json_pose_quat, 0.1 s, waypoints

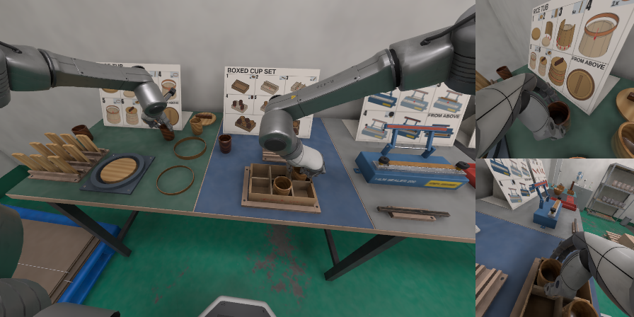R 546 -160 74, 31 -4 -95, -11 -99 0, 48, tips 13 16 134, 26 80 135, 7 80 135, -11 47 60. L 755 411 70, 34 -14 -93, -37 -93 0, 51, tips 13 -14 134, 26 -81 136, 7 -81 135, -11 -43 71. Base. Head 6 43. Camera 138 11 496, 72 8 -69, 11 -99 0
{"right": {"position": [0.546, -0.160, 0.074], "rotation": [0.011, 0.986, -0.055, 0.159], "gripper": 0.048, "thumb": [0.013, 0.016, 0.134], "index": [0.026, 0.080, 0.135], "middle": [0.007, 0.080, 0.135], "ring": [-0.011, 0.047, 0.060]}, "left": {"position": [0.755, 0.411, 0.070], "rotation": [0.036, 0.965, -0.187, 0.183], "gripper": 0.051, "thumb": [0.013, -0.014, 0.134], "index": [0.026, -0.081, 0.136], "middle": [0.007, -0.081, 0.135], "ring": [-0.011, -0.043, 0.071]}, "base": [0.000, 0.000, 0.000], "head": [0.111, 0.759]}

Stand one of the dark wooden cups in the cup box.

{"right": {"rotation": [0.010, 0.985, -0.060, 0.164], "gripper": 0.034, "thumb": [0.014, 0.029, 0.132], "index": [0.025, 0.074, 0.134], "middle": [0.007, 0.072, 0.133]}, "left": {"rotation": [0.036, 0.964, -0.189, 0.184], "gripper": 0.034, "thumb": [0.014, -0.026, 0.133], "index": [0.025, -0.077, 0.135], "middle": [0.007, -0.075, 0.134], "ring": [-0.011, -0.044, 0.070]}}
